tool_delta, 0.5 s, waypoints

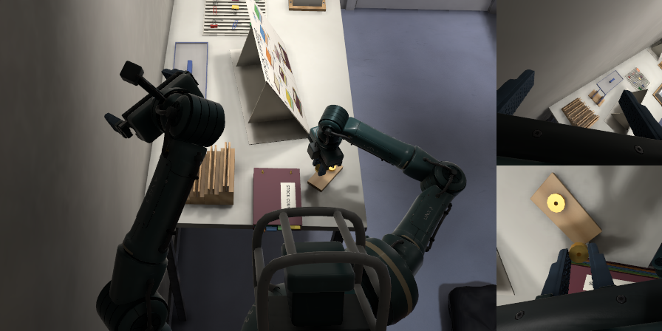R 215 1251 911, -5 100 5, 37 6 -93, 24. L -166 680 633, -51 52 68, 72 -17 67, 110. Base. Camera 1331, 1 81 59, 100 -1 0

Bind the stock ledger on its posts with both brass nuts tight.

R429447427527494407477 L500500501 B500500500
